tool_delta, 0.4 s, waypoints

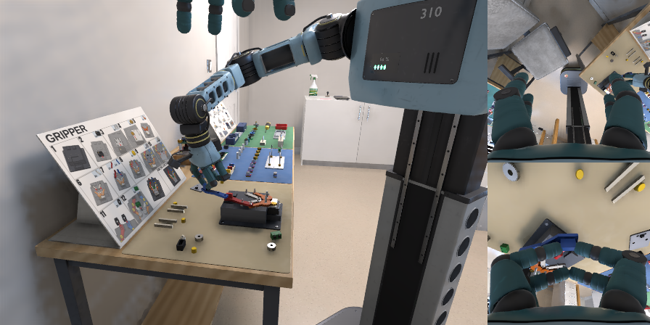R -82 312 690, 21 97 15, -57 0 82, 12, tips 19 -15 108, 19 14 109, -19 7 105, -19 -6 105. L -17 -46 294, 0 100 0, -50 0 87, 112, tips 19 66 131, 19 -66 131, -19 -66 131, -19 66 131. Base. Camera 401, 0 33 94, 100 0 0

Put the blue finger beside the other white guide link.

R436516521477499420488t500507496i500489493m500499499r500502499 L500500500500500500500 B500500500
